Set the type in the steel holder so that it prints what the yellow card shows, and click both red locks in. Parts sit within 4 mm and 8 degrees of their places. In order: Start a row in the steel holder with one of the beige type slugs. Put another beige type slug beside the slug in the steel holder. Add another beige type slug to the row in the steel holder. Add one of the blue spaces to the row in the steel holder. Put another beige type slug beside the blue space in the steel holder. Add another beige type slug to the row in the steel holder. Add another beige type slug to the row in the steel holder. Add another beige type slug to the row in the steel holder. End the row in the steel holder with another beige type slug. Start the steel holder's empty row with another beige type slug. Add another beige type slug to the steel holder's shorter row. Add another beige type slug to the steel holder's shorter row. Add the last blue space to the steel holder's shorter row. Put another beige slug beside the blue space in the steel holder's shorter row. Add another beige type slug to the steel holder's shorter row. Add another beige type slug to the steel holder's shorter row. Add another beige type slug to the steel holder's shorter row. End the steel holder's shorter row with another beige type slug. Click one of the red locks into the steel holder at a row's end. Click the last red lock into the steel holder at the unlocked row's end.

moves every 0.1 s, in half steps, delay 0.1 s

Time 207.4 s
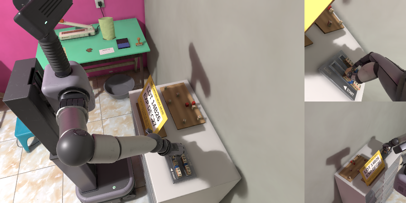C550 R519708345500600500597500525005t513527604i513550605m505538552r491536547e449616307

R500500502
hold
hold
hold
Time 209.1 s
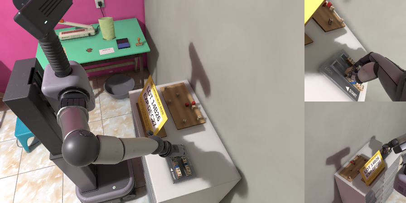C550 R520712345499600501597501525005t513527604i513550605m505538552r491536547e451618308

R498520502
R498518502
R500512500
R500510500
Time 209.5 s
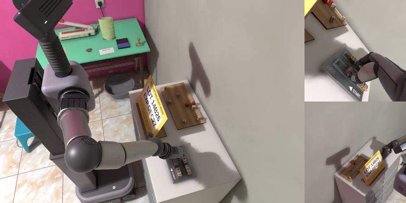C550 R519716345499600501597501525005t513527604i513550605m505538552r491536547e452622305

R502506498
R502502498
R500500498
R500500498
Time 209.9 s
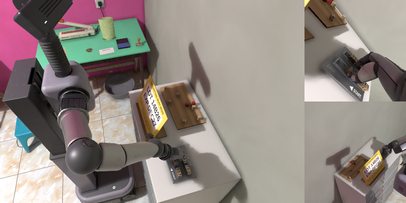C550 R520717344499600501597500525005t513527604i513550605m505538552r491536547e452624305

R500502500
R500502500
Rt502510497
hold
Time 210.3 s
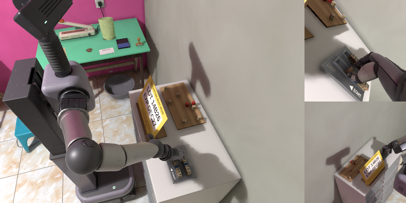C550 R520717344499600501597500525005t513527604i513550605m505538552r491536547e452624305

hold
Rt501505499i501496499
Rt499500500i500499500
Rt500498500i500501500
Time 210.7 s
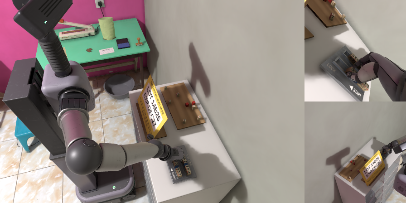C550 R520717344499600501597500525006t513526604i513551605m505538552r491536547e452624305

Rt500497500i500503500
Rt500497500i500504500
hold
Ri500503500m500500502r500499502
Rm500499505r500498505
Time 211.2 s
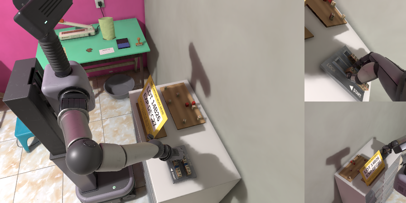C550 R520717344499600501597500525011t513523604i513554605m505538552r491536547e452624305

R498494502i500502500r501498506
R498484502t500499500r501499505
R502470506500496500500m500500502r500500504
R507452515500488500500m500500502r500500503e513426553
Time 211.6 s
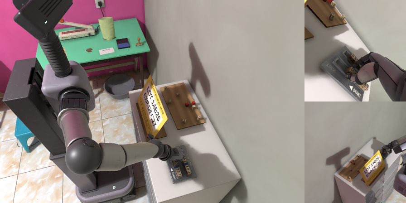C550 R520717344499600501597500525012t513522604i513557605m505537557r492534552e452623305

R517442531500472502500
R529440554498450502500m500500502
R537446577498428504500m500500502
R540454599496410504500
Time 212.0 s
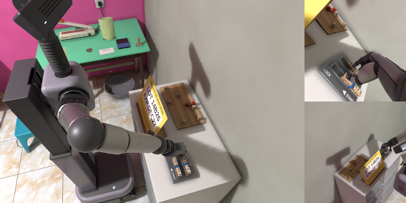C550 R522709347499600500593501537013t513522604i513557605m505537559r492534555e456609318

R537464611497400506500m500500502
R530472616495394506500m500500502
R522480615495392506500e559524599
R516484613494390504500e553534586
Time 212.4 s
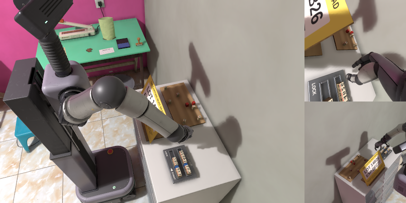C550 R529702364497600497562504579013t513522604i513557605m505537561r492534555e468602343

R512488615494390502500e549540580
R508490616494392501500e547546576
R502494614494392499500e541548577
R495498613494392499500
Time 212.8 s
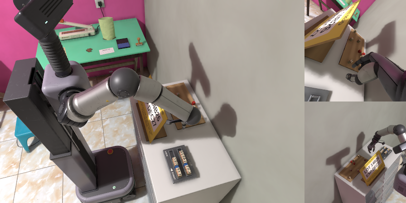C550 R532700382499600492505509600013t513522604i513557605m505537562r492534555e476608357

R489502611494392499500
R483504612494392497500
R479508612496392496500
R473510613496392494500
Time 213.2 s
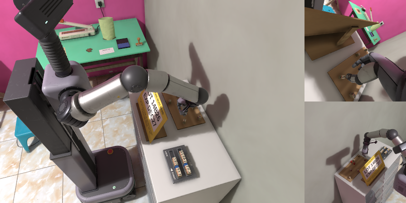C550 R531700402507599490440513579013t513522604i513557605m505537562r492534555e483619373

R467516611496392494500
R461520610498392494500
R459526604499398494500
R458530592499410494500
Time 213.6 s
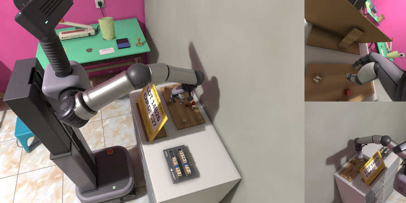C550 R526703420515599495406516530013t513522604i513557605m505537562r492534555e483629388

R460532576499426494500e488542553
R465534559500442496500e493538535
R473532540502458498500e498530518
R482528526502472498500e501524512
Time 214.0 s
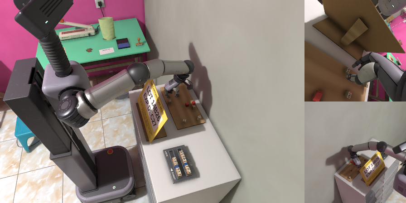C550 R521708431519598501402519493013t513522604i513557605m505537562r492534555e481634394

R487524515502484498500e504518506
R493518509500492498500e504516502
R494512504e508514497
R498506502500498500500
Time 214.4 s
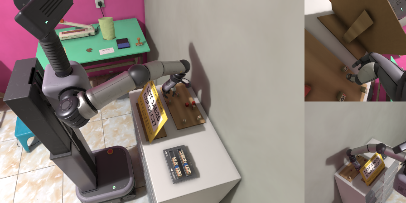C550 R519712435519598504404520481013t513522604i513557605m505537562r492534555e481637396

hold
R498502500
hold
hold
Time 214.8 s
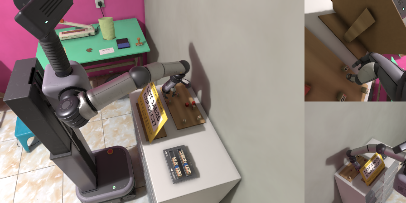C550 R519713435519598504404520480013t513522604i513557605m505537562r492534555e482639395

hold
R498498500
hold
hold
R498496498
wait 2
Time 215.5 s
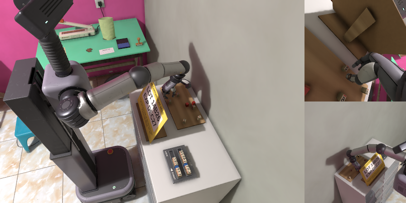C550 R519713435519598504404520480013t513522604i513557605m505537562r492534555e482639395

hold
R498502496
R497504492
R497508488
R497510488
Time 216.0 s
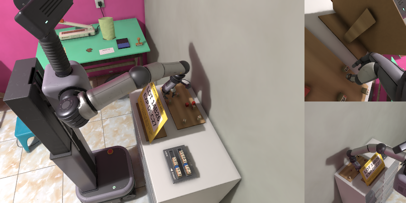C550 R519714434519598504404520480013t513522604i513557605m505537562r492534555e482638394

R497512492
R498514496
R498520498
R498524498
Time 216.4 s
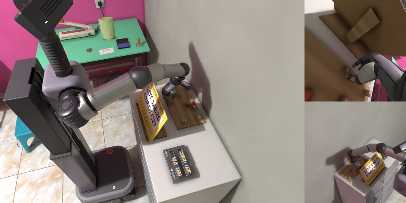C550 R519715433519598504404520480013t513522604i513557605m505537562r492534555e482638394

R498522500
R498514500t500504500i500496500
Ri500495500
R498502500t500504500i500495500
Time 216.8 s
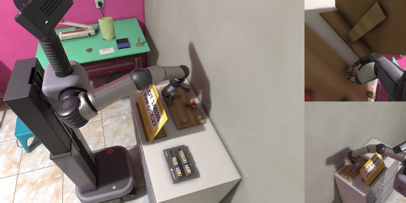C550 R519719433519598504404520480012t513522604i513557605m505537562r492534555e483641394

Rt500504500i500495500
Ri500494500
Rt500502499i500496499
Rt500507498i501493497m500500498r500500498
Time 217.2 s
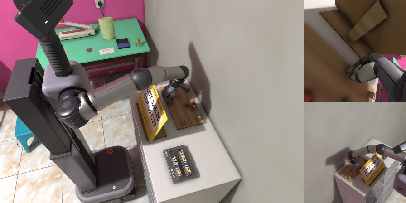C550 R519719433519598504404520480006t513525605i513551606m505537562r492534555e483641394

Rt501510497i502491496m500500497
R498498500r500500497
R498488500t501511497i501491497m500500497
R498476500t501510497m500500497r500500498
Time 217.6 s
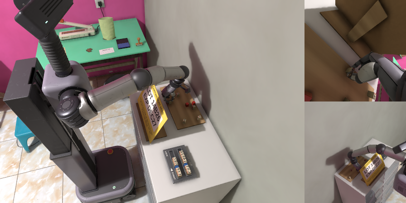C550 R519720433519598504404520480005t513526604i514550605m506537559r492534553e483641394

R498456500r500500498
R501442494m500500497r500500498
R519438462
R538442423500500502500m500500498r500500498
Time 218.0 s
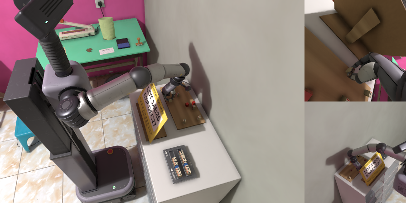C550 R519714432519598504404520480004t513527604i513551605m506537556r492534551e482637393

R554454381498498504500m500500498r500501498
R556466351
R548476333499496506500
R533484325m500501499r500501499
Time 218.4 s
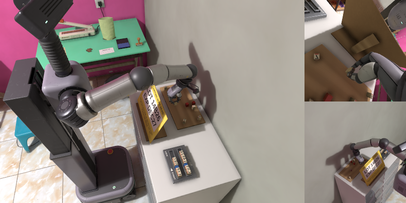C550 R526706417518598504404518479004t513527604i513551605m506537554r492535548e485631384

R515488320499496506500
R501494317e500466380
R483498319497496506500e490474362
R467504324e483486351
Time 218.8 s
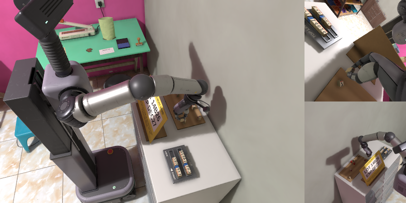C550 R531704388515599504404515478005t513527604i513551605m506538553r492536548e486625366

R457508343499496506500e474492362
R453510366e468492384
R453510398498498504500e469492414
R457512423
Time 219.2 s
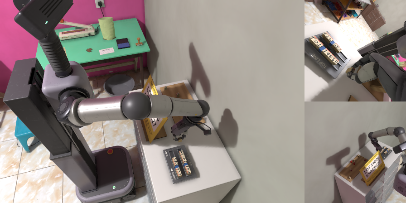C550 R525705361512599504404513476005t513527604i513551605m506538553r492536548e483623344

R467512447
R475512464
R484510477
R489508487
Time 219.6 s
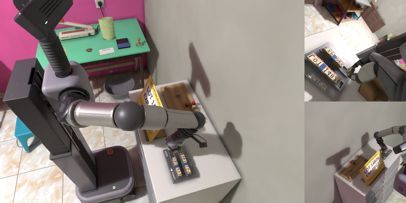C550 R519708350511599503404511475005t513527604i513551605m506538553r492536548e479622335

R494506495498498500500
hold
hold
R498500500
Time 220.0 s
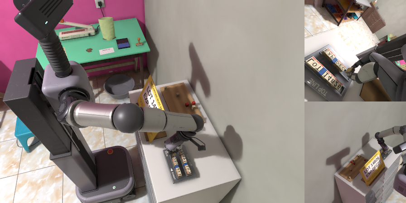C550 R518709348511599503404511475005t513527604i513551605m506538553r492536548e479622334

hold
hold
R496504500500498500500
R494512501502494500500
R494520501
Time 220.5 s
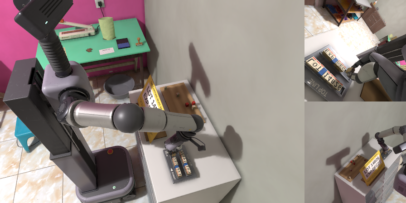C550 R518710348511599503404511474005t513527604i513551605m506538553r492536548e479622334

R496524500
R498526500
R500524502
R498520502
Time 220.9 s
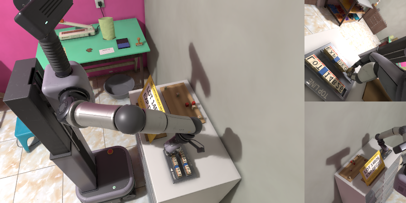C550 R518714347511599504405511472005t513527604i513551605m506538553r492536548e480624334

R498516502
R498512500
R498512498
R500510496
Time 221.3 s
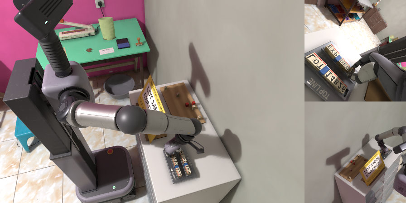C550 R518716348511599504405511472006t513526604i513549605m506538553r492536548e480625334

hold
R500508496
R498508496i501493498r500501499
hold
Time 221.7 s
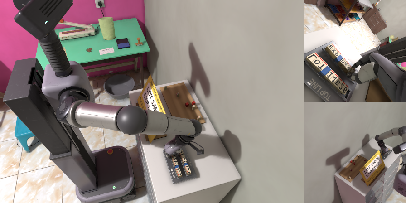C550 R518718347510599504405511472005t513526604i513550605m506538553r492536547e481626334

R498500500
hold
hold
Rt501508498i501494498
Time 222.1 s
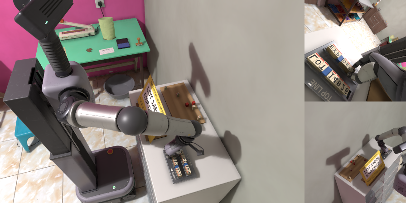C550 R518718347511599504405511472005t513526604i513550605m506538553r492537547e481626334

Rt500503499i500498499
Rt500499500i500501500
Rt500498500i500502500
Rt500497500i500503500
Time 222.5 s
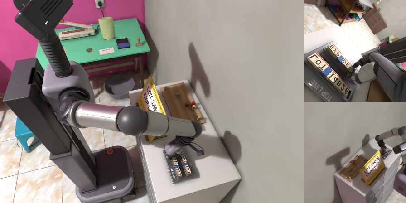C550 R518718347511599504405511472007t513525604i513552605m506538553r492537547e481626334

Rt500497500
hold
Rt500499500i500503500m500499503r500499503
Rm500500505r500498505
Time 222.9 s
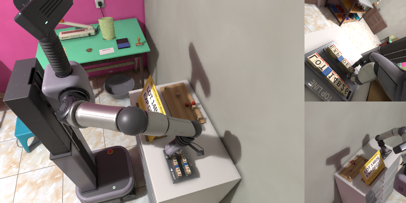C550 R518718347511599504405511472011t513522604i513555605m506538553r492536547e481626334

R498488502m500500505r500498506
R498478504498502500500m500500505r500498505
R503468512496512500500t500499500m500500502r500499504
R508462523494526501500m499500502
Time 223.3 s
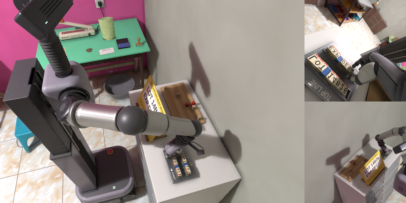C550 R518716347511599503404511473012t513522604i513557605m506537559r492534553e481626334

R515466539488550501500m499500502
R523472554484570501500r500500501
R530480568478586504500
R535484577477598508500m500500501
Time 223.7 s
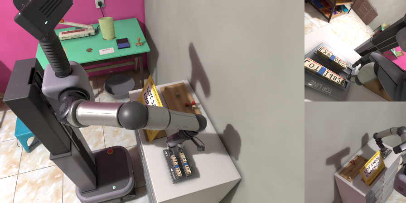C550 R521711353510599494400510500013t513521604i513557605m505537561r492534555e482625338

R537488583477606512500
R539492585479608516500
R541494583481610518500
R541498581486610521500
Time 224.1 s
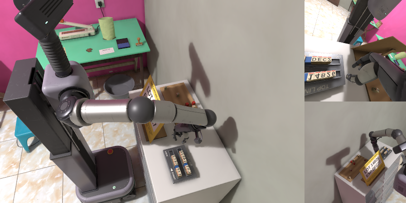C550 R527709365494598479416507554013t513521604i513557605m505537562r492534555e487630347

R541500579488610523500
R541502577492610525500
R541504577496610524500
R540508575500608526500
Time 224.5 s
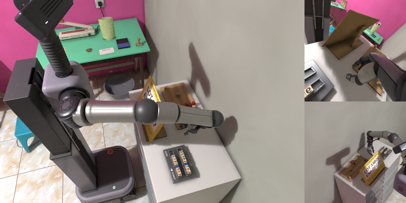C550 R533709378470594484462504592013t513521604i513557605m505537562r492534555e490640353

R536510567502600524500
R531512558504590520500
R524512544505574516500
R519512535505558512500
